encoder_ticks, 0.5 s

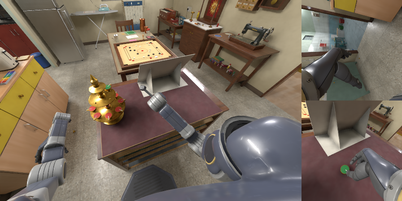R joints 42 25 -66 111 -12 -96 89, 503 -195 903, 33 21 -92, 53 -85 0, 12, tips 15 28 124, 15 66 125, 6 44 74, -10 40 66, -22 39 60. L joints 27 46 -32 35 -22 -105 66, 431 468 761, -64 1 -77, -1 -100 0, 96, tips 15 12 123, 21 -106 124, 4 -106 125, -13 -107 122, -28 -104 102. Torso joints 581. Base. Head -20 50. Camera 106 -26 1438, 60 -22 -77, -34 -94 0
2524,2334,1299,3311,1909,953,3057,12,15,28,124,15,66,125,6,44,74,-10,40,66,-22,39,60,2360,2568,1682,2447,1800,854,2797,96,15,12,123,21,-106,124,4,-106,125,-13,-107,122,-28,-104,102,581,0,0,2048,1820,2617

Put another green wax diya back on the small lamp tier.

2669,2249,1240,3301,1934,1166,2966,34,15,13,124,15,80,125,6,44,74,-10,40,67,-21,40,59,2361,2569,1681,2448,1800,853,2796,96,15,12,123,21,-106,124,4,-106,125,-13,-107,122,-28,-104,102,581,0,0,2048,1821,2617
